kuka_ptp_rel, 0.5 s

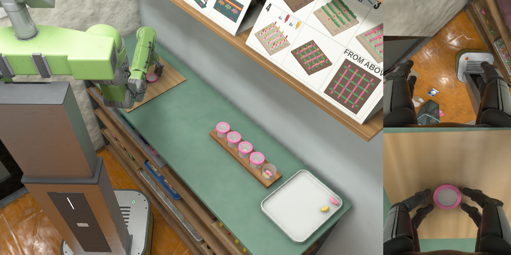R joints 7 12 27 68 129 136 -8, 549 -251 29, 0 0 -100, -65 76 0, 59, tips 18 -38 147, 18 37 147, -18 37 147, -18 -37 147. L joints 36 -34 56 94 67 -156 120, 316 369 66, 0 0 -100, 0 -100 0, 126, tips 18 74 147, 18 -74 147, -18 -74 147, -18 74 147. Torso joints 735. Base. Camera -843 -508 1333, 63 3 -78, 2 -100 -1

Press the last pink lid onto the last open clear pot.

R: PTP_REL {A1 0.04, A2 0.64, A3 -1.38, A4 -0.46, A5 1.40, A6 -2.02, A7 1.35}
R: GRIP(30.9)
R: SET_thumb({thumb_x 0.1, thumb_y 16.1, thumb_z -3.0})
R: SET_index({index_x 0.0, index_y -20.1, index_z -4.2})
R: SET_middle({middle_x 0.0, middle_y -20.0, middle_z -4.2})
R: SET_ring({ring_x 0.0, ring_y 18.6, ring_z -3.7})
L: PTP_REL {A1 -0.21, A2 0.12, A3 0.05, A4 -0.20, A5 -0.06, A6 -0.01, A7 0.19}
